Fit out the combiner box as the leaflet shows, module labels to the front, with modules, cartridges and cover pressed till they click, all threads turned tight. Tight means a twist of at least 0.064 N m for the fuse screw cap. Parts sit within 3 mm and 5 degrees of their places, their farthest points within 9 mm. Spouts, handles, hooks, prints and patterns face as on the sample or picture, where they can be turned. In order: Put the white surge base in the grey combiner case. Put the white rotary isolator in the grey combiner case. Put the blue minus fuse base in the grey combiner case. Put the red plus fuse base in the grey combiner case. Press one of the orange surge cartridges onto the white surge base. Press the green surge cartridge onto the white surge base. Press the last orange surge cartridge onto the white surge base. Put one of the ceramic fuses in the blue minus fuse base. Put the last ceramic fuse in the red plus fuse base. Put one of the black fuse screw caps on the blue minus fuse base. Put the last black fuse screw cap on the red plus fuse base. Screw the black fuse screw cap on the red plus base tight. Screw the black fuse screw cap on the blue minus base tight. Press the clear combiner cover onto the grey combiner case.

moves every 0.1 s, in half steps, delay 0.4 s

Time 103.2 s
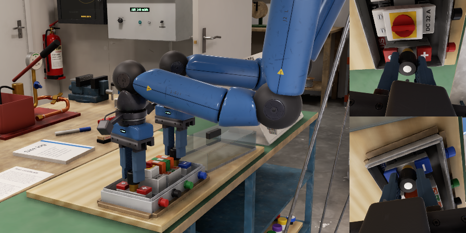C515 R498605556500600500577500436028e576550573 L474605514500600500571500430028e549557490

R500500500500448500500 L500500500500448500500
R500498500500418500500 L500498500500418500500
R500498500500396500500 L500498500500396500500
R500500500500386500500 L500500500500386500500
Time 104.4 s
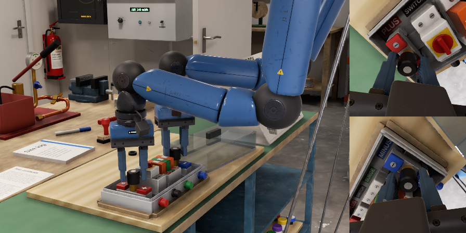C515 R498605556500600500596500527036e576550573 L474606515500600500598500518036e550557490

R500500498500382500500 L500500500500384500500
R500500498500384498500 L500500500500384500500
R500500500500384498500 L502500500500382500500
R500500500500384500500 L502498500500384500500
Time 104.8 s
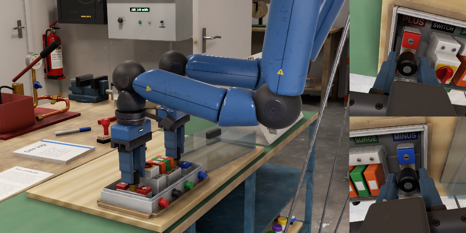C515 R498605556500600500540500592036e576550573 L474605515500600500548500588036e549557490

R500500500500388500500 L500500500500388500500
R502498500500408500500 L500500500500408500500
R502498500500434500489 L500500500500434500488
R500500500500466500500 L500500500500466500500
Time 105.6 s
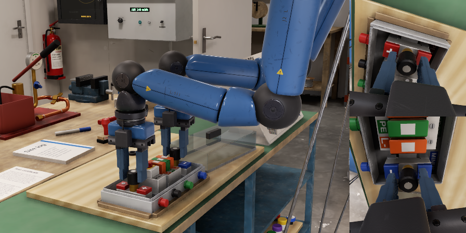C515 R498605556500600501404500529036e576550573 L474605515500600500407500537036e549557490

R500502500500604500500 L500500500500606500500
R500502500500614500496 L500500500500614500500
R500502500500616500500 L500500500500616500500
R500502500500616500500 L500500500500616500500
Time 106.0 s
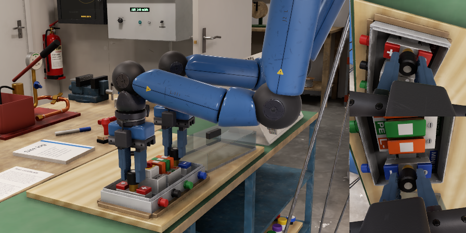C515 R498605555500600501410500543028e575549573 L474606515500600500414500550028e549557490

R500502500500618500500 L500500500500616500500
R500502500500616500500 L500500500500616500500
R500502500500616500500 L500500500500616500500
R502502500500616500500 L500500500500616498500
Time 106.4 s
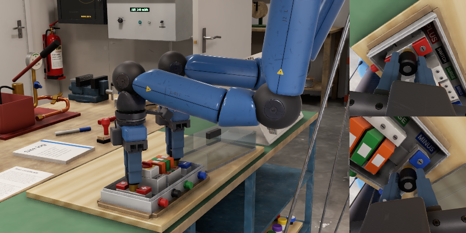C515 R498605556501600500471500596028e575549573 L474606515500600500480500598028e549557490

R502502500500616500500 L500500502500616498500
R502502500500616500500 L500500502500616500500
R502502500500616500500 L500500502502616500500
R502502500500618500500 L500500500502618500500
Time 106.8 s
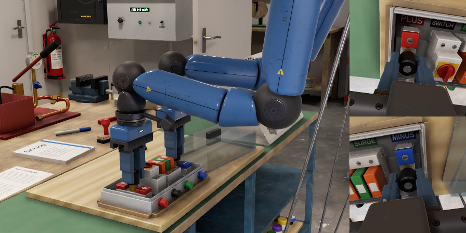C515 R498606556500600500556500583028e575550573 L474606514500600500563500578028e550557490

R502502500500616500500 L502500500500616500500
R502502500500616500500 L502500502500616500500
R502502500500612500500 L502500500500614498500
R502502500500592500500 L502500500500592498500
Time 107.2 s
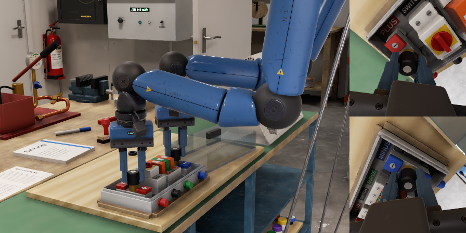C515 R498606556500600499600501509028e576550573 L474606514500600500600500500028e549557490

R502502500500566500500 L502500500500564500500
R502502500500536498500 L502500500500536500500
hold
hold
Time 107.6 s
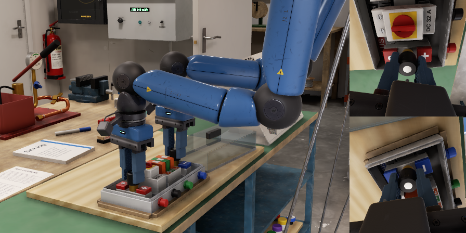C515 R498606556499600500570501429028e577550573 L474606514500600500564500423028e550557490

R502500500500498500510 L502500500500498498510
R502498500500494500508 L502500500500494498508
R500498500500474500500 L502500500500474500500
R500498500500450500500 L502498500500450500500
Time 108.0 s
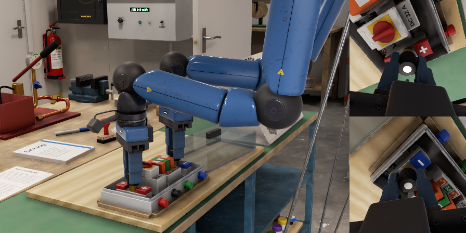C515 R498606556499600500545500411028e576550573 L474606514500600500537500407028e550557490

R500498500500422500500 L502498500500424500500
R500498500500402500500 L500500502500400500500
R500498500500392500500 L500500502500392500500
R500500500500390500500 L500500502500390500500
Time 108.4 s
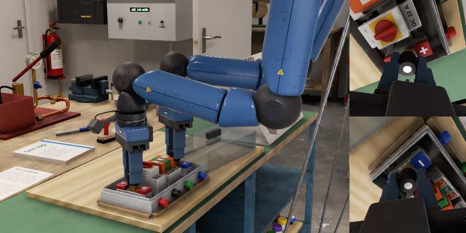C515 R498606556499600500552500415035e577550573 L474606514500600500545500411028e550557490

R500500500500390500500 L500498500500390500500
R500500500500390500500 L500498500500390500500
R500500500500390500500 L500500500500390500500
R500500500500390500500 L500500500500390500500
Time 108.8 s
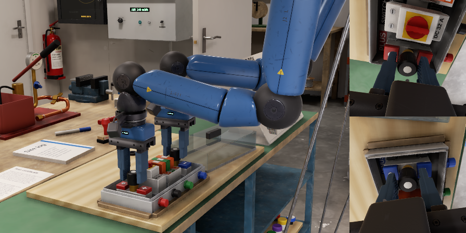C515 R498606556499600499595501468036e576550573 L474606515500600500592500460036e550557490

R500500500502390500500 L500500500500390500500
R502500500502390500500 L500500500500388500500
R502498500500390498500 L500500498500390500500
R500498500500390498500 L500498498500390500500
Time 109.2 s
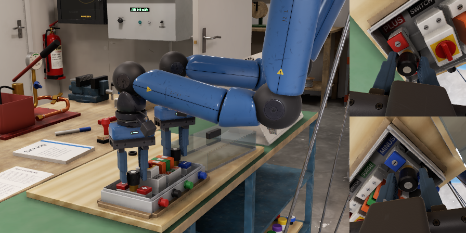C515 R498606556500600499587501550036e576550573 L474606515500600500591500542036e550557490

R498500500500388500500 L500498500500390500500
R500500498500390500500 L500500500500390500500
R502500498500390500500 L500500500500390500500
R502500500500394500500 L500500500500394500500
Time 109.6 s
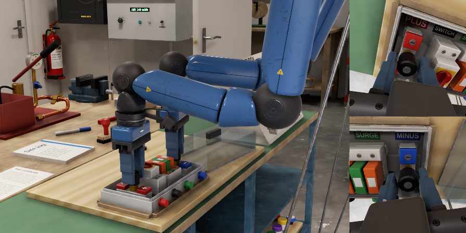C515 R498606556500600500521500598036e576550573 L474606515500600500529500596036e549557490

R500500500500414500500 L502500500500412500500
R500500500500438500489 L502500500500438500488
R500500500500466500500 L500500500500468500500
R500500500500494500500 L500500500500494500500
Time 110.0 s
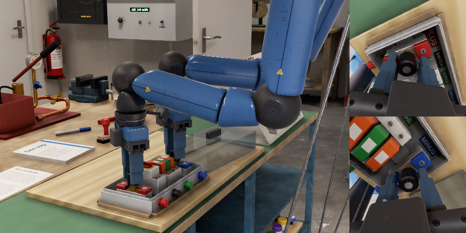C515 R498606555500600501450500586036e576550573 L474606515500600500457500590036e549557490

R500500500500524500500 L500500500502524500500
R500500500500550500500 L500500500502550500500
R500500500500578500500 L500500500500578500500
R500500500500598500496 L500500500500598500500
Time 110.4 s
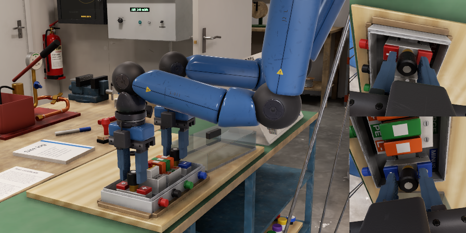C515 R498606555500600501410500543033e576550573 L474606515501600500414501551036e549557490

R500500500500608500500 L500500500500608500500
R500500500500610500500 L500500500502610500500
R500500500500610500500 L500500500502610500500
R500500500500610500500 L500500500500610500500
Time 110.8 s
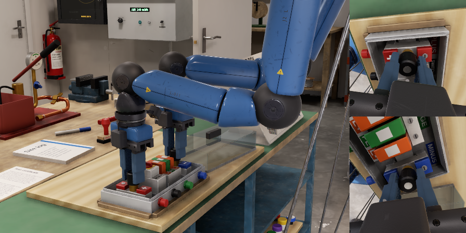C515 R498606556500600501431500572028e576550573 L474606515501600500438500578028e549557490

R502500500500610500500 L500500500500610500500
R502500500500612500500 L500500500502612500500
R500500500500612500500 L500500500502612500500
R500500500500610500500 L500500502500610500500
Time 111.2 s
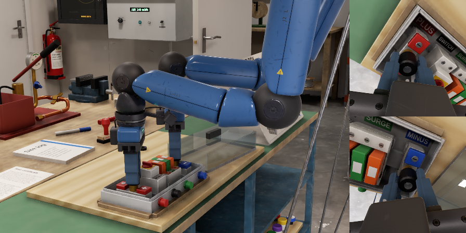C515 R498606556500600500507500600028e575550573 L474606515501600500515500599028e549557490

R500500500500610500500 L500500502500610500500
R500500500500610500500 L500500500502610498500
R500500498500610500500 L500500500502610498500
R500500498500610500500 L500500500500610500500
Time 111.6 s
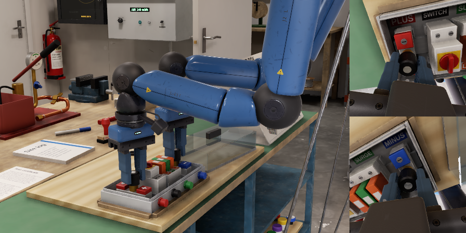C515 R498606556500600500572500569028e576550573 L474606514500600500578500562028e550557490

R500500500500610500500 L500498500500610500500
R500500500500608500500 L500498500500606500500
R500500500500588500500 L500498500500588500500
R500500500500562500500 L500498500500562500500
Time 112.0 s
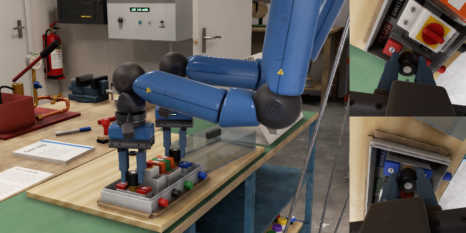C515 R498606556500600499598500482028e576550573 L474606515500600500596500473028e550557490

R500500500500536500500 L500498500500534500500
hold
hold
R502500500500502500511 L500498500500500500511
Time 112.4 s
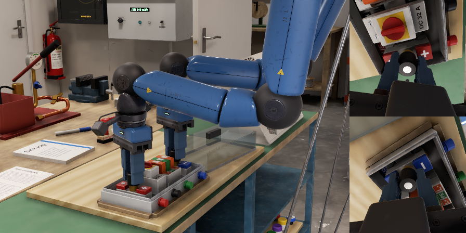C515 R498606556499600500558500419028e576550573 L474607515500600500550500414028e550557490

hold
hold
hold
hold
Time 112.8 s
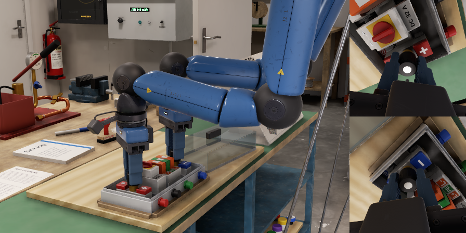C515 R498606556499600500546500411028e576550573 L474607515500600500537500407028e550557490

hold
hold
hold
hold
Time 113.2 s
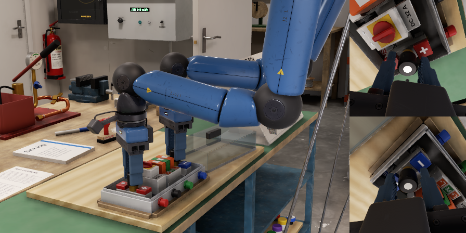C515 R498606556499600500545500411039e576550573 L474606515500600500537500407039e550557490

R500498500500498500497 L502500500500500500497
R500498500500494500500 L502500500500494500500
R500498500500474500500 L500500500500474500500
R500498500500450500500 L500500500500450500500
R500500500500420500500 L500500500500420500500
R500500500500398500500 L500500500500398500500
R500500500500388500500 L500498500500388500500
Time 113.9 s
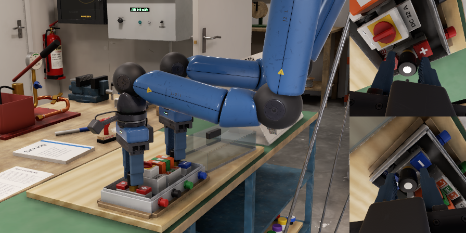C515 R498606556499600500547500412038e576550573 L474606515500600500539500408039e550557490

R500500500500390500500 L500498500500390500500
R500500500500408500500 L500500500500408500500
R500498500500434500488 L500500500500434498487
R500498500500466500500 L500500500500466500500
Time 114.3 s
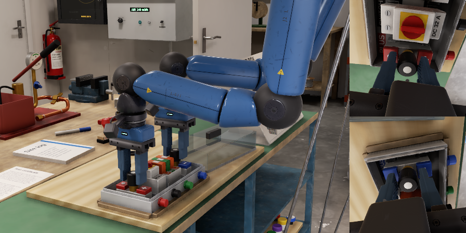C515 R498606556500600500592500460036e576550573 L474607515500600500588500452036e550557490

R500500500500494500500 L500500500500494500500
R500502500500524500500 L502498500500524500500
R500500500500552500500 L500498500500552500500
R500500500500582500500 L500498500500582500500
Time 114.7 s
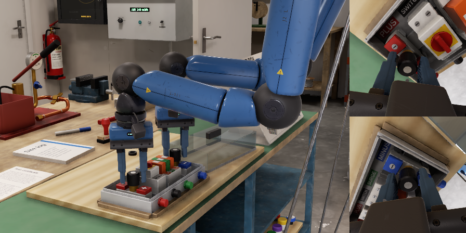C515 R498606556500600500598500520036e576550573 L474606515500600500599500512036e549557490

R500500500500604500500 L500498500500604500500
R500500500500614500500 L500498500500614500500
R500500500500614500500 L500498500500614500500
R500500500500594500500 L500498500500594500504
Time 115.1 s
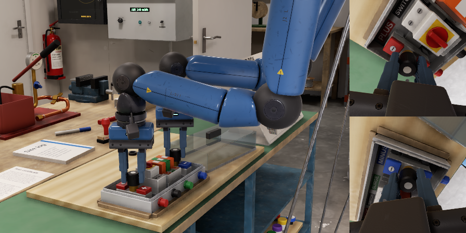C515 R498606556500600499600500495029e576550573 L474607515500600500599500486029e550557490

R498500500500566500500 L500500500500566500500
R498500500500536500500 L500500500500538500500
R500500500500514500500
hold
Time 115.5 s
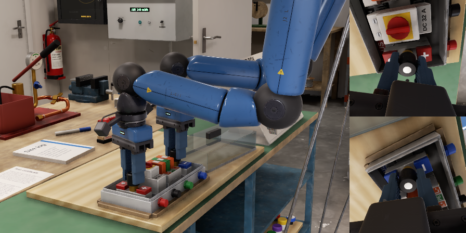C515 R498606556499600500564500423029e576550573 L474606515500600500557500418029e550557490

hold
hold
hold
hold
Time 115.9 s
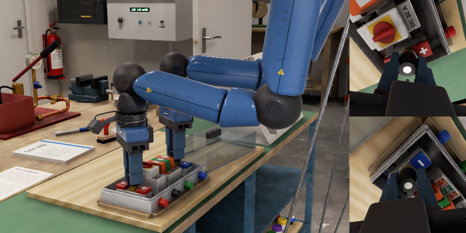C515 R498606555499600500546500411028e576550573 L474606515500600500538500407028e550557490

hold
hold
hold
R500500500500502500511 L500500502500502500511
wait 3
L500500500
R500500500
hold
hold
R500488500 L500492500
